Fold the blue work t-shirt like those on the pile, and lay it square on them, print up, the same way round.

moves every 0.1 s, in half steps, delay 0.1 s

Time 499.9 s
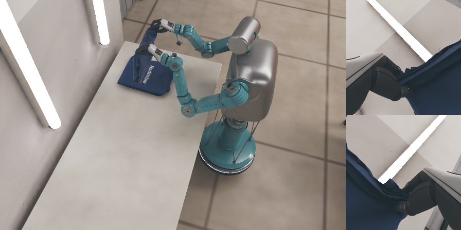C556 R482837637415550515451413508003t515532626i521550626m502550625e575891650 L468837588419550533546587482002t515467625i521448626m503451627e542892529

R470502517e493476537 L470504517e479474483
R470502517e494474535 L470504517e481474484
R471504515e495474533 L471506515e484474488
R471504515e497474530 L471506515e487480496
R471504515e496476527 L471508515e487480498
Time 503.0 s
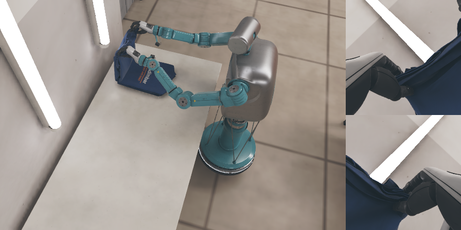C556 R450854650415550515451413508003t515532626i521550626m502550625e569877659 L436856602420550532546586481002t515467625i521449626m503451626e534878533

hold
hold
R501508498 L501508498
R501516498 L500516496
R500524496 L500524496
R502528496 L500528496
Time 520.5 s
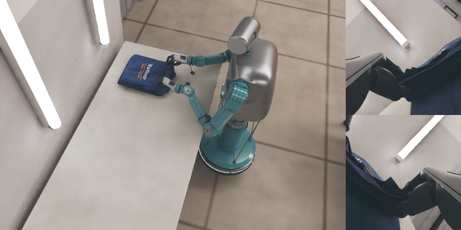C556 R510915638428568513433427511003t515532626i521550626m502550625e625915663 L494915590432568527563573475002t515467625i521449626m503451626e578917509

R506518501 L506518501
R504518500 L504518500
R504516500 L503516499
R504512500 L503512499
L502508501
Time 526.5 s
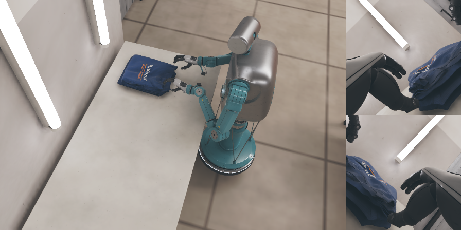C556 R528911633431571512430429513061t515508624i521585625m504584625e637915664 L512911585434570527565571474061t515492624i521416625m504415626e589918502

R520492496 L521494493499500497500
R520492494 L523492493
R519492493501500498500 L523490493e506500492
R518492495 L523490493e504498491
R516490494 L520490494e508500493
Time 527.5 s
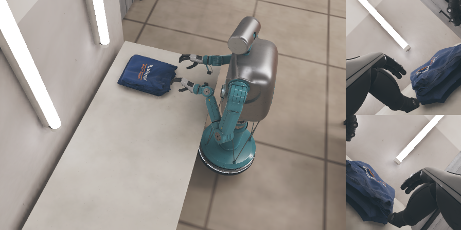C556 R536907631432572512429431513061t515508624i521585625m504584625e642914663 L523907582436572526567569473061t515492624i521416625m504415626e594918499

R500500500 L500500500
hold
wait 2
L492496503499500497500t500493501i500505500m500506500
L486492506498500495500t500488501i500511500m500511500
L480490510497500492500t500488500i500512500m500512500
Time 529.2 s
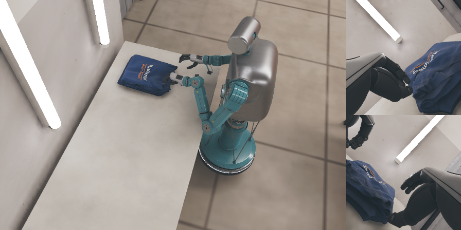C556 R536907631432572512429431513061t515508624i521585625m504584625e642915663 L508904588453586519580551468005t516464623i521445624m504443625e572915515

L469502509495500491500t500496499i500502500m500502500e449476504
L469506509495500491500t499505503i500496502m500498502e459478507
L470508512496500489500t500500501i500500501m500499500e471484515
L471512510496500489500t500503502i500497501m500498501e475486515
L471514508496500489500m500499500e471484508
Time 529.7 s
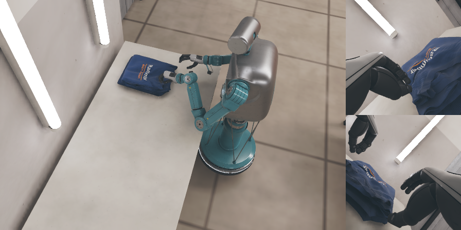C556 R536907631432572512429431513061t515508624i521585625m504584625e642915663 L500905591461591516584542466002t515461624i521445625m504444625e562910518

L477514507496500489500t500502500e475484506
L481514507497500492500
L487518505498500495500
L489522504
L493528501
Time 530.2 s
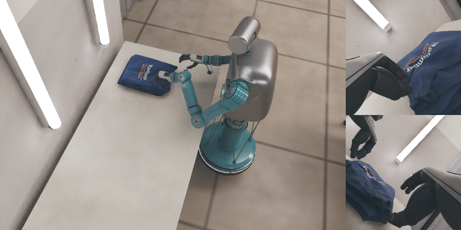C556 R536907631432572512429431513061t515508624i521585625m504584625e642914663 L495910592468594513587534465005t515463624i521443625m504443625e559908519

L497530501
L498530499
L500528500
L500524500
L502518501
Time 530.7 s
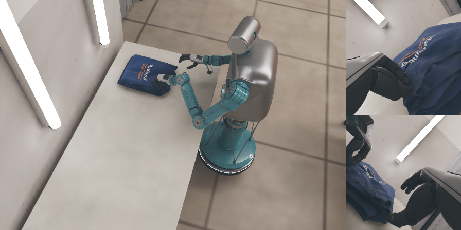C556 R536907631432572512429431513061t515508624i521585625m504584625e642914663 L494917592468594513587534465005t515463624i521443625m504443625e562910517

L503510499
hold
L500502500
hold
Lt499501501
hold
L503502499
L505502498t500502501
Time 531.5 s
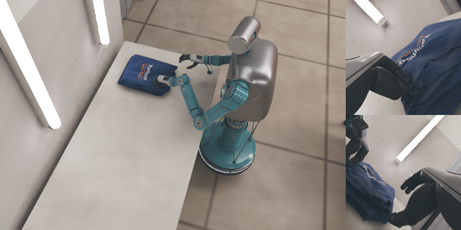C556 R536907631432572512429431513061t515508624i521585625m504584625e642914663 L494919592468594513587534465004t515462624i521443625m504443625e562910517

L506502496
L507502495
L509502495t500503500
L508502497
L508504497t500504500
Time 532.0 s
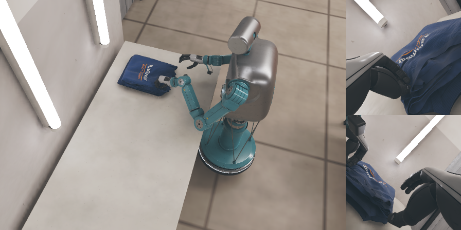C556 R536907631432572512429431513061t515508624i521585625m504584625e642914663 L496919591468594513587534465004t515462624i521443625m504443625e564911516

L506504496t500504501
L506502496
L506502496
L508504497t500504501
L508504497
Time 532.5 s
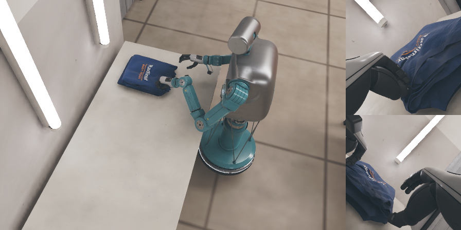C556 R536907631432572512429431513061t515508624i521585625m504584625e642914663 L498920590468594513587534465004t515462624i521443625m504443625e565912515

L508504497t500505501
L506504496
L506504496
Lt500506502
hold
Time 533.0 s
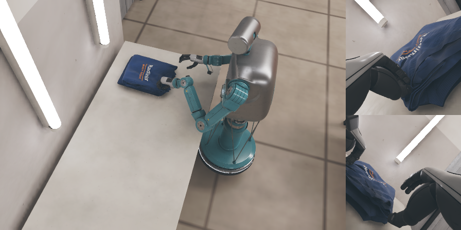C556 R536907631432572512429431513061t515508624i521585625m504584625e642914663 L500920590468594513587535465004t515462624i521443625m504443625e566912514

hold
Lt500506501
Lt500507501
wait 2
L500498500
L500490500
L502484501
L502478501
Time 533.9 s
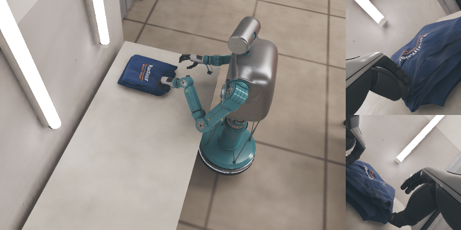C556 R536907631432572512429431513061t515508624i521585625m504584625e642915663 L500919590468594513587534465009t515466625i521443625m504443625e565912515

L501476498t500502501
L500474500t500498500e483492503
L500474500t500495499
L500478500498500499500
L500480500
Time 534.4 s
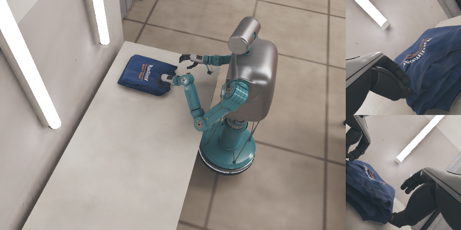C556 R536907631432572512429431513061t515508624i521585625m504584625e642915663 L500912590468594513587534465008t515466625i521443625m504443625e562910516

L500484500
L500492500
hold
hold
R499494502499500497500t500498500i500502500m500503500 L508492497501500503500t500503500i500497500m500497500
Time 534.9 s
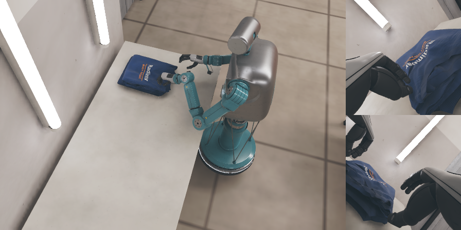C556 R536907631432572512429431513061t515508624i521585625m504584625e642915663 L500910590469594512587534465006t515464625i521443625m504443625e561910517

R497486501498500495500t500493500i500508500m500508500 L516484494503500504500t500508500i500491500m500492500
R497476501499500493500t500487500i500513500m500513500 L524478492502500505500t500513500i500486500m500486500
R498474499499498493500t500484500i500515500m500516500 L529472490502500505500t500517500i500483500m500484500
R498482499499498493500t500485499i500511500m500514500 L534468490504500506500t500518500i500482500m500482500
R500490500i500506500m500509500 L532470489504500506500t500519500i500482500m500482500
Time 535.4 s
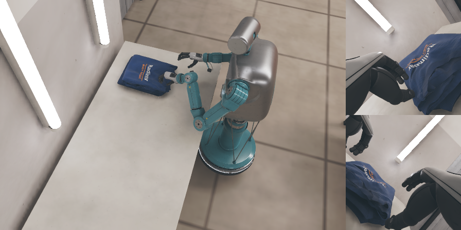C556 R536902631436576511425435513092t515493624i521600625m504600625e636915664 L506904588465592514586538465037t515479625i521427625m504427625e563911515

Ri500504499 L519482493t500519500i500482500m500482500
R500498500 L505494498499500502500t500519500i500483500m500482500
L500500500t500518499i500484499m500482500
Lt500513498i500488499m500487500
hold
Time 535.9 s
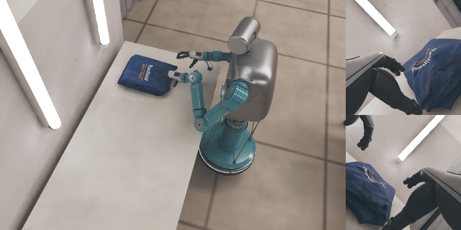C556 R536901631437577511424436513096t515488623i521606624m504606625e635915664 L509901587462591515585541466095t515508624i521399625m504398626e564911515

hold
Lm500499500
R500494500e503496493 L500494500e506496505
R500482500e512492475 L500482500i500498499e516490512
R500468500e518482462 L502468501e525478517
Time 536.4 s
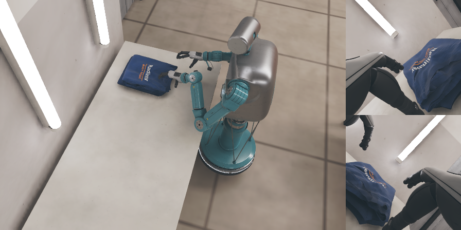C556 R536900631437577511424436513096t515488623i521606624m504606625e636914662 L509900587462591515585541466096t515512623i521396625m504394626e565910516

R502458501e517472460 L502456501e525468517
R502450501e511468463 L500448500e522462519
R500448500e505466467 L500448500e518460518
R500454500e506464474 L500454500e517460510
R500458500e509462478 L500458500e517460506
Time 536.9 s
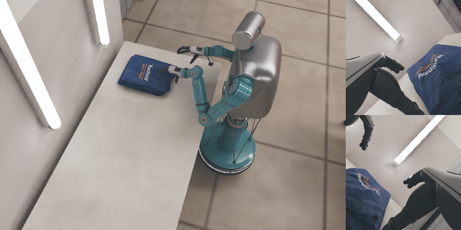C556 R536888631437577511424436513096t515488623i521606624m504606625e638906652 L509887587462591515585541466096t515512623i521399626m504394626e570900521

R500460500e510462480 L500460500e517460506
R500456500e505462480 L500456500e514460507
R500458500e505462480 L500458500e514460507
R500460500e506462483 L500460500e514460507
R500462500e508462484 L500462500e515460505
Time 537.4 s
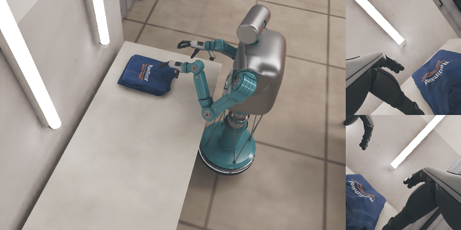C556 R536876631437577511424436513096t515488623i521606624m504606625e640895647 L509875587462591515585541466096t515512623i521399626m504394626e574889523

R500460500e507460481 L500460500e514460507
R500460500e506460478 L500460500e516460508
R498462499e507460477 L500462500e517460510
R498468499e511460477 L499468502e521462508
R500478500e514466476 L497480501e522470506
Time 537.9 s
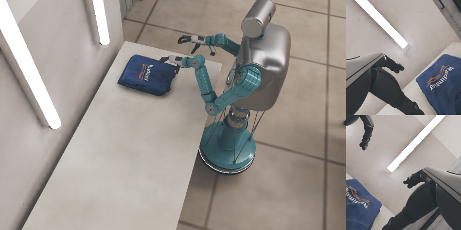C556 R536866631437577511424436513096t515488623i521606624m504606625e642884641 L509865587462591515585541466096t515512623i521399626m504394626e578878525

Re510484478 Le517488506
R500500500
hold
L500496500
hold
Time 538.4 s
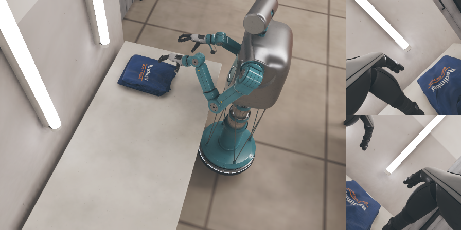C556 R536864631437577511424436513096t515488623i521606624m504606625e644882639 L509864587462591515585541466096t515512623i521399626m504394626e581876526

hold
hold
hold
hold
hold
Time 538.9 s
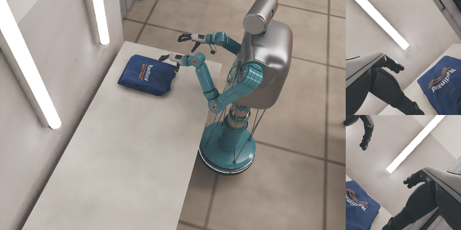C556 R536864631437577511424436513096t515488623i521606624m504606625e644882639 L509863587462591515585541466096t515512623i521399626m504394626e581876526

hold
hold
hold
hold
hold
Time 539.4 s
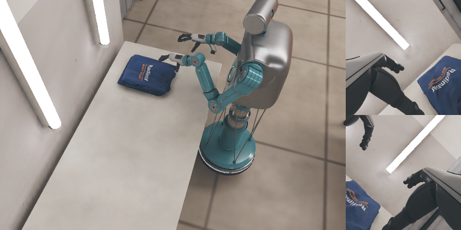C556 R536864631437577511424436513096t515488623i521606624m504606625e644882639 L509863587462591515585541466096t515512623i521399626m504394626e581876526

done
